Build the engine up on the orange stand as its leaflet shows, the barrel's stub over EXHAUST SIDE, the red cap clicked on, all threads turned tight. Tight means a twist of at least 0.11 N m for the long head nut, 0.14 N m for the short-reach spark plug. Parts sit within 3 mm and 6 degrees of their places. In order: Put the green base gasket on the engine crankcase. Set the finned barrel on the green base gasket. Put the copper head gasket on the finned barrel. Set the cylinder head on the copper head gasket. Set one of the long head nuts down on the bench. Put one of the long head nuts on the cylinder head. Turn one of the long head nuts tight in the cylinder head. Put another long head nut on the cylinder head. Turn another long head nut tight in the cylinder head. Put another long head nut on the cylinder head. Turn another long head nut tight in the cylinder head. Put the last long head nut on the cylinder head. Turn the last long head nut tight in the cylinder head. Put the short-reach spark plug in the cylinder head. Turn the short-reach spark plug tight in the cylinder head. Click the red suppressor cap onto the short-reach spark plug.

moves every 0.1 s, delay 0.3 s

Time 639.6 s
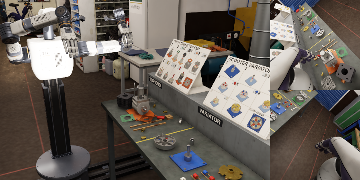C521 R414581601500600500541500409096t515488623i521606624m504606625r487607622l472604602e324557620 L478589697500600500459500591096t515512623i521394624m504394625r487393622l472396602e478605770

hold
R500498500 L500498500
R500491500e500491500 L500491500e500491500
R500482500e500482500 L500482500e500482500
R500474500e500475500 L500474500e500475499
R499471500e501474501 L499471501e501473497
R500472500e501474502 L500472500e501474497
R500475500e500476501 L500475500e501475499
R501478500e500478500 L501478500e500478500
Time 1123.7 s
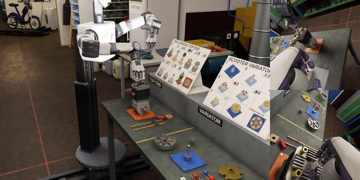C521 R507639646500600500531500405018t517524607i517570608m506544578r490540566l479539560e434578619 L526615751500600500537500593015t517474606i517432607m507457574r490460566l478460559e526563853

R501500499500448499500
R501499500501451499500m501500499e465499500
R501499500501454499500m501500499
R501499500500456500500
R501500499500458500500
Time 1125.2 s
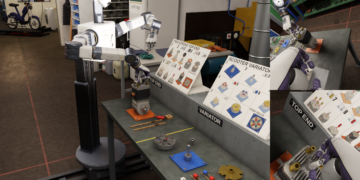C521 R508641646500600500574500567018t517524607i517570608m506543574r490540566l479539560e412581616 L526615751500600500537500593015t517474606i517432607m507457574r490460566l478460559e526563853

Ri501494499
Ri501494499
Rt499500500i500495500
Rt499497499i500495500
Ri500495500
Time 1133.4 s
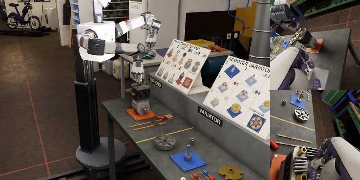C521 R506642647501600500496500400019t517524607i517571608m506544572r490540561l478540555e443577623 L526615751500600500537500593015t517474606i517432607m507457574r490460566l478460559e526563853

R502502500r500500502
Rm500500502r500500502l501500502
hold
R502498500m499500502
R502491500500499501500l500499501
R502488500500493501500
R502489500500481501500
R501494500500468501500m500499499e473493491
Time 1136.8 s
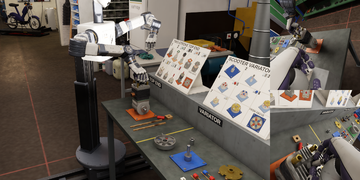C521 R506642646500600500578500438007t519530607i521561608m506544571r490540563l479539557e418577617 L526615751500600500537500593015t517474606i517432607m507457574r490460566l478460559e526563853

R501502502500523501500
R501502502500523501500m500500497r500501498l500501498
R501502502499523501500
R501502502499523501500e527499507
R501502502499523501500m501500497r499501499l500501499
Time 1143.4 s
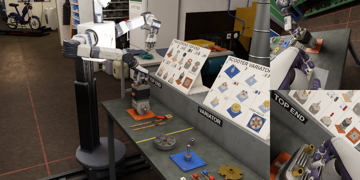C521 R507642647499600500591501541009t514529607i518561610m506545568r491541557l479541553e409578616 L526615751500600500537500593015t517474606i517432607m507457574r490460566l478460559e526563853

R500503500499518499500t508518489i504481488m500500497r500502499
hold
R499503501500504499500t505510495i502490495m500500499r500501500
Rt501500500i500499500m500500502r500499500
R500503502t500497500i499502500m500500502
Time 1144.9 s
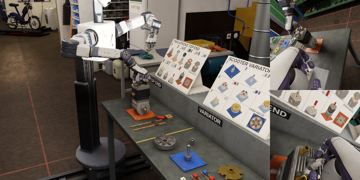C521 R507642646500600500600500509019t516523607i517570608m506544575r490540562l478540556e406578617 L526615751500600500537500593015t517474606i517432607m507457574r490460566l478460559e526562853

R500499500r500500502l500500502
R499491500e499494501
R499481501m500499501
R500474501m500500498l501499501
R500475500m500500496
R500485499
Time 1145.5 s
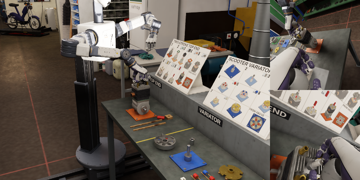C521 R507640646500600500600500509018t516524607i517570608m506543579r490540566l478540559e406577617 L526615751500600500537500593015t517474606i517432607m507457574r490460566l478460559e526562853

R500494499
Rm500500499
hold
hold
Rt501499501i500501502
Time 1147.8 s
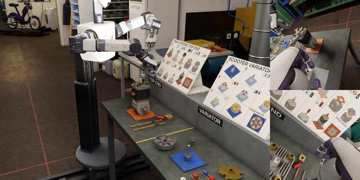C521 R522626630497600494591505541039t515509624i515583625m506543575r490540566l479539560e418573617 L526615751500600500537500593015t517474606i517432607m507457574r490460566l478460559e526563853

R509559501495475499500t500498500
R506561503495476499500t501505499i501491499m500500499r500500499l500500499e524530508
R506560504495476499500t500503500i500497500m500501500r500501500e525529511
R506560504494476498500t501511498i501491498m500500499r500500499e525529512
R506559504495477498500t499501500i499503500m500500501r500500501e525531515
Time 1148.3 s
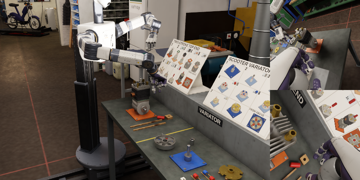C521 R532650626501599485564511576023t515520625i515572625m506543574r490540566l479539560e438582620 L526615751500600500537500593015t517474606i517432607m507457574r490460566l478460559e526563853

R505550503496480498500t500499500l500500501e521528515
R504536502497485498500
R502521501498491499500
hold
hold
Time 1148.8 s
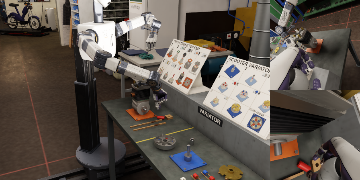C521 R535677628510597479533516593017t515525624i515569625m506543575r490540566l479539559e450597627 L526615751500600500537500593015t517474606i517432607m507457574r490460566l478460559e526562853

hold
hold
R500509500
R500518500
R500523501
R501520500
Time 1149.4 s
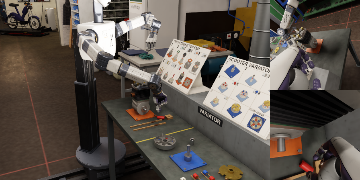C521 R535680628512597479529517594018t515524624i515570625m506543575r490540567l479539560e452600629 L526615751500600500537500593015t517474606i517432607m507457574r490460566l478460559e526562853

R500517500
R500513500
hold
R500502500
hold
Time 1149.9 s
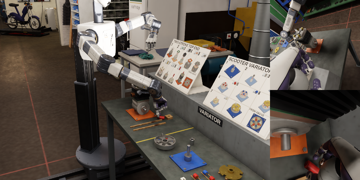C521 R535689628512597479529517594018t515524624i515570625m506543575r490540567l479539560e454606632 L526615751500600500537500593015t517474606i517432607m507457574r490460566l478460559e526562853

Rt500504500i500497500
hold
Ri500496500
Rt500503500i500496500
Rt500503500
Rt500503500i500496500
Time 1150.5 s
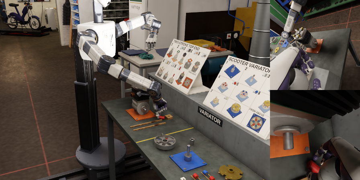C521 R535691628512597479529517594014t515527624i515568625m506543575r490540567l479539560e455607632 L526615751500600500537500593015t517474606i517432607m507457574r490460566l478460559e526562853

Rt499503500i500496500
Rt499503500
Rt500502499m500500499r500500499
Rt502510497i502490497m500500497r500500497l500501498
Rt502518494i503482493l501500497
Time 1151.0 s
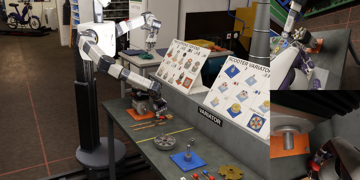C521 R535691628512597479529517594008t515530624i515564625m506543575r490540567l479539560e455607632 L526615751500600500537500593015t517474606i517432607m507457574r490460566l478460559e526562853

Rt502519493i503481492m500500497r500500497l501500497
Rt502520493i503481493m500500497r500500497l501500497
Rm500500497r500500497
Rm500500497r500500497l500500498
Rm500500497r500500497l500500498
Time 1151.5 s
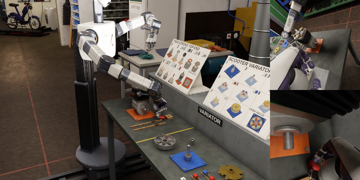C521 R535691628512597479529517594006t515532624i516561625m507544572r490540564l479539557e455607632 L526615751500600500537500593015t517474606i517432607m507457574r490460566l478460559e526562853

hold
Rm500500497r500501497l500501498
R500496500
R500491500m500500497l500501498
R500486500r499501499
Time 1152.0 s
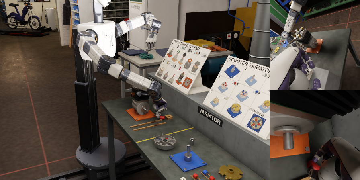C521 R535691628512597479529517594005t515532624i515561625m507544567r491540559l479539554e455607632 L526615751500600500537500593015t517474606i517432607m507457574r490460566l478460559e526562853

R500484500e497488494
R500480500m500501498r499501499l500501499e496486493
R500478500e496486493
R500484500
Rr500502499
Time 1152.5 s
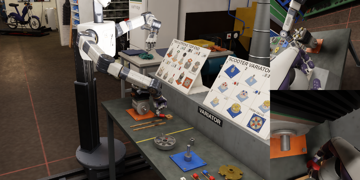C521 R535686628512597478529517594005t515532624i515561625m507544564r490541557l479541552e453604631 L526615751500600500537500593015t517474606i517432607m507457574r490460566l478460559e526562853

R500500500
hold
hold
hold
R496488500503504506500
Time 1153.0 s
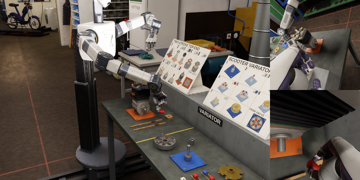C521 R535681628512597478529517594006t515532624i515561625m507545562r490543556l478542551e452600629 L526615751500600500537500593015t517474606i517432607m507457574r490460566l478460559e526563853

R492474500505509512500
R488459500509514518500
R485453500512516522500
R484448499514518524500e512479504
R483447499515518524500e512481504
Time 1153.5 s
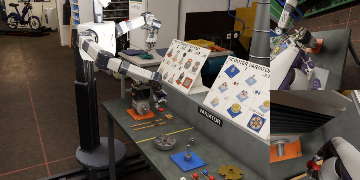C521 R533674628501598482534516593006t515532624i515561625m507545562r490543556l478542551e453598629 L526615751500600500537500593015t517474606i517432607m507457574r490460566l478460559e526563853

R483448498516518523500e511485504
R482448499518517523500e509489506
R482449498519517522500e509492505
R481449498520517521500e503492503
R480451498521516520500
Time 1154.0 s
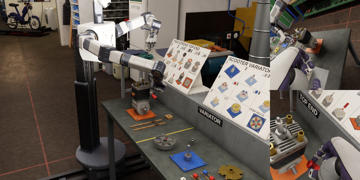C521 R523650629463592512555511583006t515532624i515561625m507545562r490543556l478542551e457589630 L526615751500600500537500593015t517474606i517432607m507457574r490460566l478460559e526563853

R480450499522516519500
R480457503524516519500
R481463509526517518500e468515483
R485481520527517517500e458529481
R489497528527516515500e453539484
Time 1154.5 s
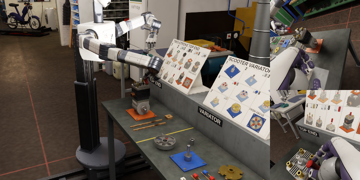C521 R514624630445565552573506568006t515532624i515561625m507545562r490543556l478542551e457586630 L526615751500600500537500593015t517474606i517432607m507457574r490460566l478460559e526562853

R494509531523513511500e462538490
R497512527517510508500e469533496
R499510517509506504500
R500505507
hold
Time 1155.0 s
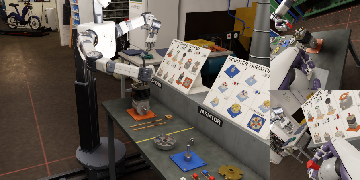C521 R508617642451524584587501550006t515532624i515561625m507545562r490543556l478542551e440598623 L526615751500600500537500593015t517474606i517432607m507457574r490460566l478460559e526563853

hold
hold
R500505500502500500500t504526490i505475489
R499510500503500500500t504528489i505473488
R499512500t504529488i506472487e503512504
R500510499e502511504
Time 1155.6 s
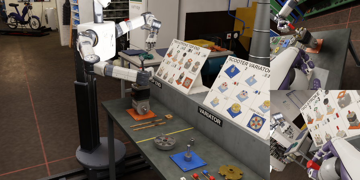C521 R508619645454518587588501547006t515532624i515561625m507545562r490543556l478542551e435603622 L526615751500600500537500593015t517474606i517432607m507457574r490460566l478460559e526563853

R500510500e504510503
R500511500e502509503
R500512500e503509504
R500512500e503509504
R500508500
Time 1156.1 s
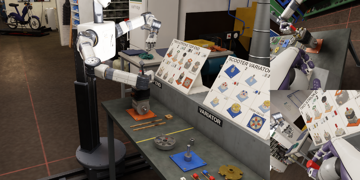C521 R508624645454516587588500547005t516533624i515561625m507545562r490543556l478542551e436608624 L526615751500600500537500593015t517474606i517432607m507457574r490460566l478460559e526563853

hold
hold
hold
R500503501
R500505500
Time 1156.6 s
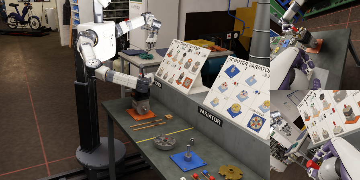C521 R508628645454516587588499547005t516533624i515561625m507545562r490543556l478542551e437611625 L526615751500600500537500593015t517474606i517432607m507457574r490460566l478460559e526563853

R500507500
R500507500
R500508501
R500509501500500501500t500528488
R500509501
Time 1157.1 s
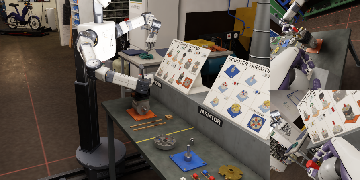C521 R508629645454516587588499547005t517533624i515561625m507545562r490543556l478542551e437611626 L526615751500600500537500593015t517474606i517432607m507457574r490460566l478460559e526563853

R500508501
R499504501
R499501501t500529487
R500499501
R500498501
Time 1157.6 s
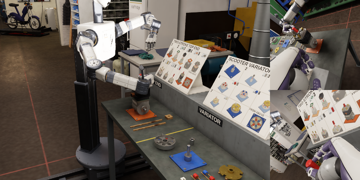C521 R508630645454515588588498547005t518533624i516561625m507545562r490543556l478542551e438612626 L526615751500600500537500593015t517474606i517432607m507457574r490460566l478460559e526563853

R500497501
R500497501
R500497501t504529487
hold
hold
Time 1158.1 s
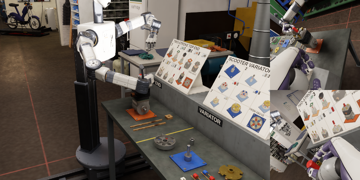C521 R508629645454515587588500547005t516533624i515561625m507545562r490543556l478542551e437611626 L526615751500600500537500593015t517474606i517432607m507457574r490460566l478460559e526563853

Rt502515495i502485495
Rt500501500i500499500
Rt500498500i500502500
Rt501496500i500504500
Rt501491500i500509500m500500502r500499502l500499501
Rt501490500i500509500m500499507r500496503l501497503
Rt500494500i500505500m500498508r500499505l501498505
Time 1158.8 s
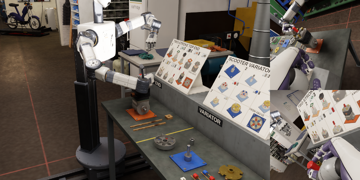C521 R508628645454515587588500547009t514530624i515563625m507545562r490543556l478542551e437611626 L526615751500600500537500593015t517474606i517432607m507457574r490460566l478460559e526563853

Rm499499508r500499504
Rt500501500m499500505r500500507l500500502
R500500500m500501503r500499505l500501503
Rm500500502
Rr500500502l500500503
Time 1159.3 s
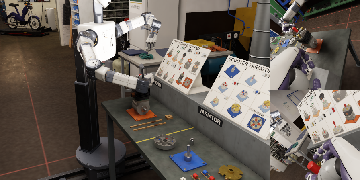C521 R508628645454515587588500547021t515521624i515571625m506543571r490541561l479539556e437611626 L526615751500600500537500593015t517474606i517432607m507457574r490460566l478460559e526563853

Rm500500501r500500501
R500498500
R499487500
R495474500497500499500t500493500i500507500
R480466501490500495500t500487500i500513500
R462466503481500490500e445472480
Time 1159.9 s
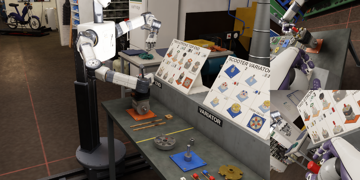C521 R508628645454515587588500547020t515522624i515571625m506543574r490540566l478539559e437611626 L526615751500600500537500593015t517474606i517432607m507457574r490460566l478460559e526563853

R449468503476500487500e432466481
R444470504474500486500e429464487
R444471504473500486500e431464494
R448473505474500486500
R456478504478500488500
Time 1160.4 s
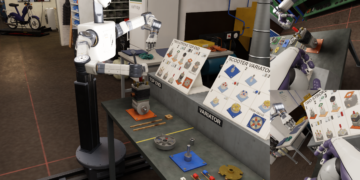C521 R496615645456538582588500547039t515510624i515584625m506543574r490540566l478539559e419601619 L526615751500600500537500593015t517474606i517432607m507457574r490460566l478460559e526563853

R466484504484500491500
R481491502491500495500
hold
hold
hold
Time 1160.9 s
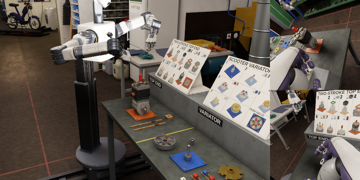C521 R473605647469574560588500547040t515509624i515584625m506543574r490540566l478539559e390587619 L526615751500600500537500593015t517474606i517432607m507457574r490460566l478460559e526563853

hold
hold
hold
hold
hold
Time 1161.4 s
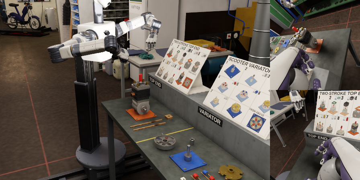C521 R472604647470576557588500547040t515509624i515584625m506543574r490540566l478539559e388586620 L526615751500600500537500593015t517474606i517432607m507457574r490460566l478460559e526563853

hold
hold
hold
hold
hold
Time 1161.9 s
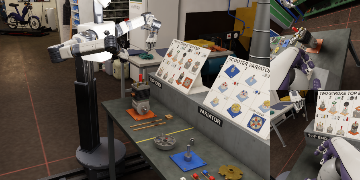C521 R472604647470576557588500547040t515509624i515584625m506543574r490540566l478539559e388586620 L526615751500600500537500593015t517474606i517432607m507457574r490460566l478460559e526563853

hold
hold
hold
hold
hold
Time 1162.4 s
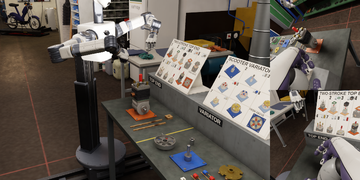C521 R472604647470576557588500547040t515509624i515584625m506543574r490540566l478539559e388586620 L526615751500600500537500593015t517474606i517432607m507457574r490460566l478460559e526563853

done
